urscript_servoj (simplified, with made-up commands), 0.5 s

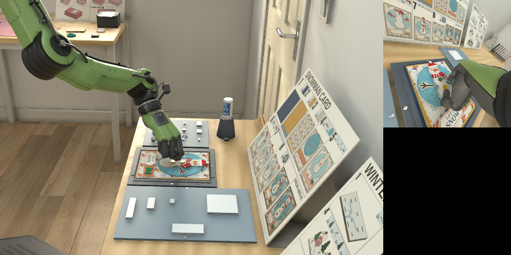R joints -12 37 76 -78 117, 268 -550 20, 4 -7 -100, -39 -92 5, 8, tips 18 30 106, 18 64 108, 6 43 74, -10 40 66. Torso joints 854. Base. Camera -601 -1145 645, 76 47 -45, 53 -85 2
servoj([-0.2125, 0.6525, 1.3257, -1.3619, 2.0459])
rq_move(233)
set_thumb([0.018, 0.030, 0.106])
set_index([0.018, 0.064, 0.108])
set_middle([0.006, 0.043, 0.074])
set_ring([-0.010, 0.040, 0.066])
set_torso([0.854])
set_base([0.000, 0.000, 0.0000])

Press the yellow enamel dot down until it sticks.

servoj([-0.3018, 0.6755, 1.4274, -1.2930, 2.0813])
set_thumb([0.018, 0.031, 0.106])
set_ring([-0.010, 0.040, 0.065])
